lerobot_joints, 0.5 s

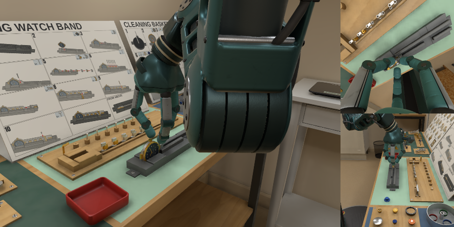R joints 72 3 112 39 -101 116, 246 -285 63, 0 0 -100, -100 -8 0, 17, tips 0 -15 152, 13 8 153, -18 10 153. Torso joints 779. Base. Camera 88 206 295, 25 -90 -35, -96 -28 3
{"j1.pos": 71.8, "j2.pos": 3.0, "j3.pos": 112.2, "j4.pos": 39.4, "j5.pos": -100.7, "j6.pos": 116.3, "grip.pos": 11, "thumb_x.pos": 0.0, "thumb_y.pos": -14.8, "thumb_z.pos": 152.5, "index_x.pos": 13.1, "index_y.pos": 7.6, "index_z.pos": 152.8, "middle_x.pos": -17.6, "middle_y.pos": 10.1, "middle_z.pos": 153.2, "t1.pos": 778.7, "forward.pos": 0.0, "left.pos": 0.0, "turn_left.pos": 0.0}

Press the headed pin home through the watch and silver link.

{"j1.pos": 71.5, "j2.pos": -2.2, "j3.pos": 121.0, "j4.pos": 30.1, "j5.pos": -91.0, "j6.pos": 136.7, "grip.pos": 9, "thumb_x.pos": 0.0, "thumb_y.pos": -14.5, "thumb_z.pos": 152.5, "index_x.pos": 13.2, "index_y.pos": 7.7, "index_z.pos": 152.8, "middle_x.pos": -13.6, "middle_y.pos": 8.2, "middle_z.pos": 153.2, "t1.pos": 778.7, "forward.pos": 0.0, "left.pos": 0.0, "turn_left.pos": 0.0}
